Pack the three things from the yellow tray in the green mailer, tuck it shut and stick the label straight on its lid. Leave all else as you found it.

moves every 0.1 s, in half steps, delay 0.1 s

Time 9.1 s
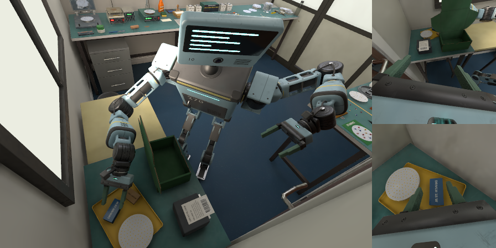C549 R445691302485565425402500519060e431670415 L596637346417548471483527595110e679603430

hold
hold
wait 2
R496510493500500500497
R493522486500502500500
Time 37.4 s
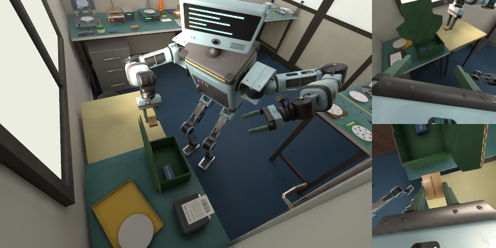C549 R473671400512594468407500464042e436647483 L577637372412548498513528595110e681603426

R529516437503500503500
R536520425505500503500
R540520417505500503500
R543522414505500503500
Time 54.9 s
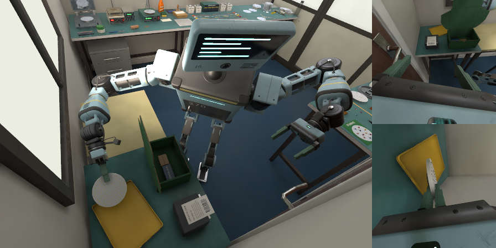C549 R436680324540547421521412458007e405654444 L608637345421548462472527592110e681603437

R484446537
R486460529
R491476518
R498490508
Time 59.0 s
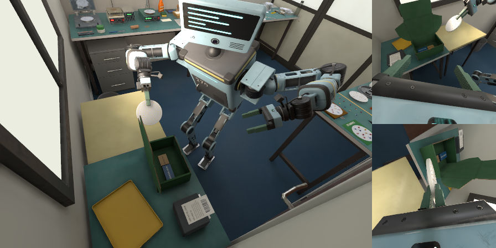C549 R469659415521564426518423439007e428650525 L576636373412548498513528595110e681603427

R525488444514484504500
R510492463508490502500
R502496484504494501500
hold
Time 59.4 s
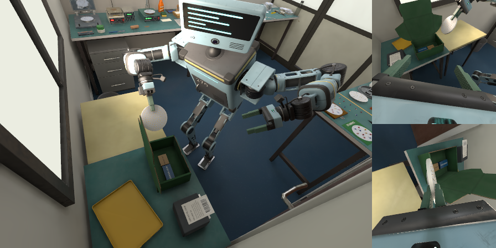C549 R474657405527570434526429435007e428647506 L576637373412548498513527595110e681603427

hold
hold
R503500488
R511502472498502499500
R522508448e513498452
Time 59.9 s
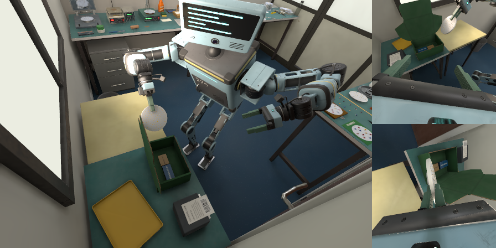C549 R474657404527571435527429435007e429647504 L576637373412548498513528595110e681603427

R529510427496500499500
R536512410494500498500
R540514403
R540512401496500499500
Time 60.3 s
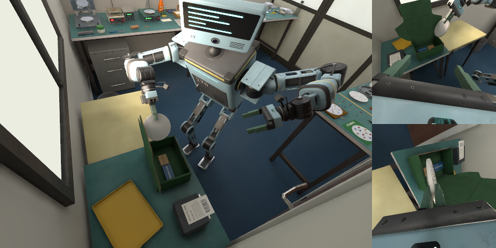C549 R480659389528569433526428436007e433648491 L576637373412548498513528595110e681603426

R540512401494500498500
R538514400
R538518402494502500500
R534530418
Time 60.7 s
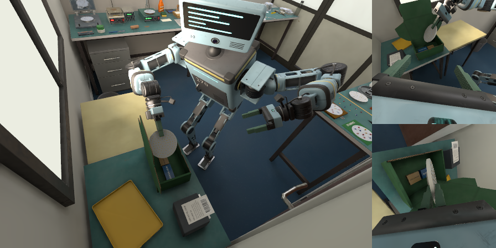C549 R489662368529567432525426437007e443649473 L576637373412548498513528595110e681603426

R524546438
R515554456498500499500
R511556472
R506546483
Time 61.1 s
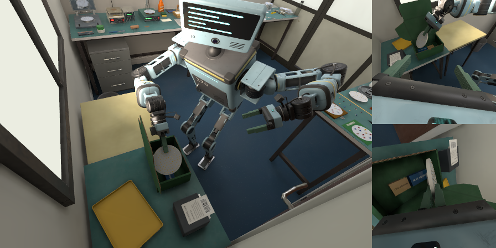C549 R494671353528566430525425439007e453652462 L576637373412548498513527595110e681603426

R503534488
R502526492
R503522495500500500510
R502516499
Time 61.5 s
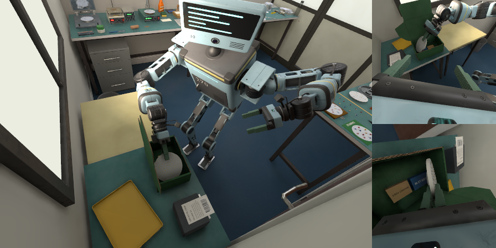C549 R495680350528566430524425439007e456656461 L576637373412548498513527595110e681603426

R499512502502500501508
R497514503504500501500
R499514502504500501517
R500514500506500502500
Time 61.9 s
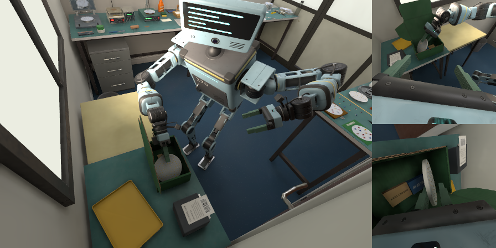C549 R496682350528566430525425439025e456657461 L576637373412548498513527595110e681603426

R501512498507500504519
R501514498507500504500
R501516496507500504518
R501516496507500504500
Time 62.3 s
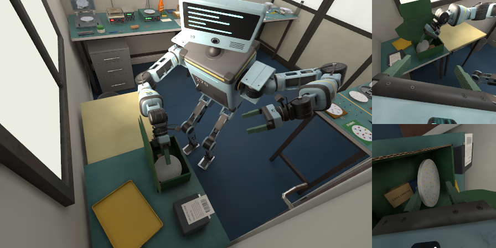C549 R496686350527570434526429435058e458657459 L576637373412548498513528595110e681603426

R502514494506500502519
R502512492506500502500
R503510495505500503516
R499506502505500503500
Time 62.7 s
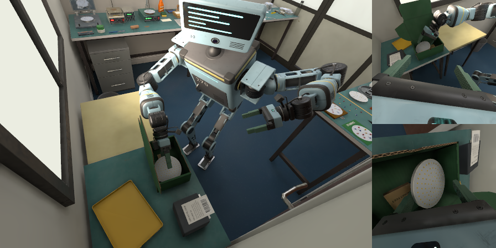C549 R496689349526574437527432432091e461656457 L576637373412548498513527595110e681603426

R495504511506500502500
R494502515
R495500513502500501500
R493500511
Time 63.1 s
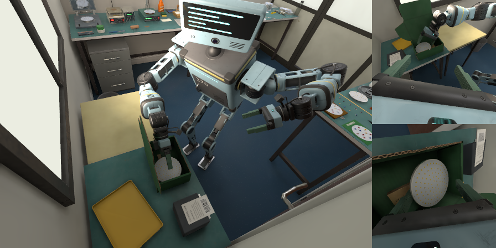C549 R496690350525576440529435429104e460655457 L576637373412548498513527595110e681603426

R495498511
R494492517
R493480519
R491458518
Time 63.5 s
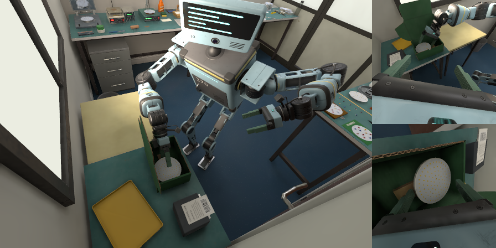C549 R494689353524577440529436429104e458655459 L576637373412548498513527595110e681603426

R495448511498500499460
R509468480496500499460
R525498444493500496460
R530516431491500496472
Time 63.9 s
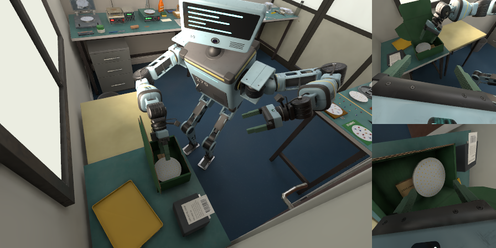C549 R494681354524575439528434430084e456652459 L576636373412548498513528595110e681603426

R524520438490500497500
R514522460492500498500
R507526481
R502526492
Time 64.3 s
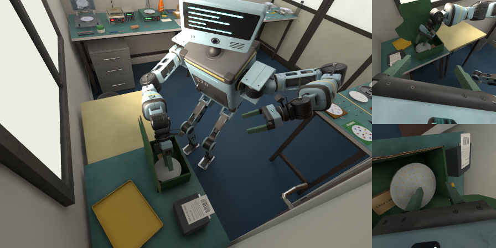C549 R499685342527571435527430434056e466653452 L576637373412548498513527595110e681603426

R501524498
R495514505
R489514512
R484514514
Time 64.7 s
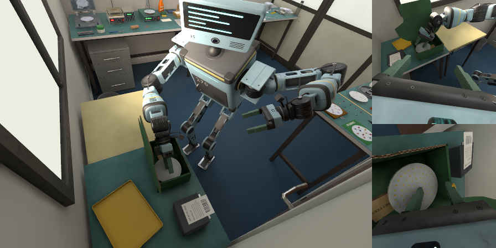C549 R499688341527570434526429435055e467655452 L576636373412548498513528595110e681603426

R484512514
R488502513
R491488512
R495466513502502501500
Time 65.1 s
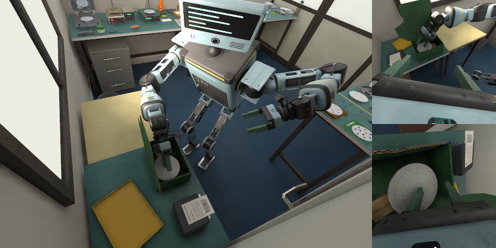C549 R497688344527570434526429435056e464656454 L576637373412548498513528595110e681603426

R497446518503506497500
R495452528505516489500
R496464532508524484500
R495474534509526482500
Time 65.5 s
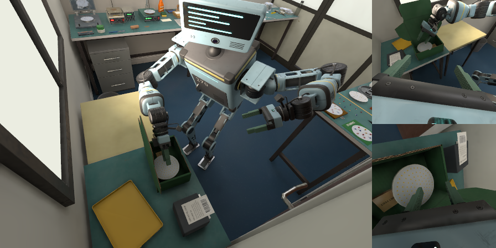C549 R496679348526571434520430432056e459652457 L576637373412548498513527595110e681603426

R495478534509526482500
R495482534509528480500
R495480534511528480500
R498480532511526482500
